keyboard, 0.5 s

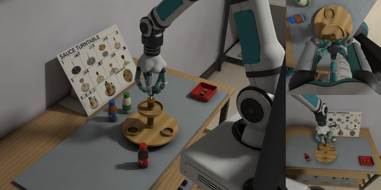R 33 698 1110, 0 100 0, 41 0 -91, 29, tips 0 -22 146, 21 -7 147, 13 19 147, -13 18 147, -22 -7 146. Base. Camera 931, 0 55 84, 100 0 0

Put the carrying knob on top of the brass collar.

> f13 x15 middle 1 -1 0
